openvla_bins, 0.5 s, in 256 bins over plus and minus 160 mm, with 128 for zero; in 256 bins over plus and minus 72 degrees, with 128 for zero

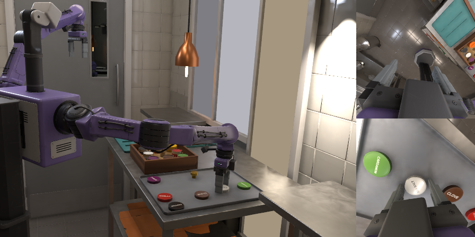R 171 265 1302, -5 97 22, -43 18 -88, 66. L -531 -338 1769, -4 97 22, 82 16 -55, 94. Base. Camera 561, 4 -97 -22

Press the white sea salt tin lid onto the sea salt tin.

128 128 128 128 128 128 122 128 128 128 128 128 128 255 128 128 128
